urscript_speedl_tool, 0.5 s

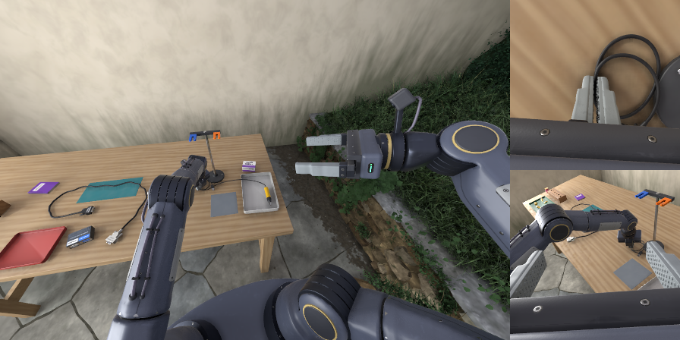R 112 231 282, -89 30 34, 40 14 91, 110. L -300 707 577, -24 95 19, 63 0 78, 3. Camera 722, 0 71 71, 100 0 0

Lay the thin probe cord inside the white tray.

speedl(in_tool([0.000, -0.001, 0.000, 0.00, 0.00, 0.00]), a=5) # right
rq_move(0) # right
speedl(in_tool([-0.017, -0.001, -0.156, 0.00, 0.00, -0.18]), a=5) # left
rq_move(255) # left
